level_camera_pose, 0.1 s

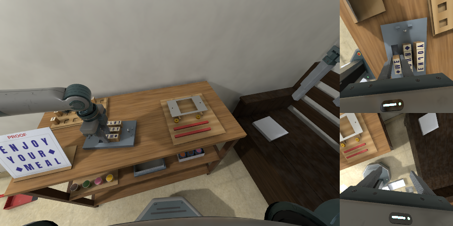R 450 265 286, 0 100 0, 97 0 -23, 102. L -301 543 310, -1 100 0, -6 0 100, 29. Base. Camera 590, 0 76 65, 100 0 0
R612566321500600500597500477102 L425636327499600500494500600029 B500500500

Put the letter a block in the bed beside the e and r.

L425635327499600500494500600038
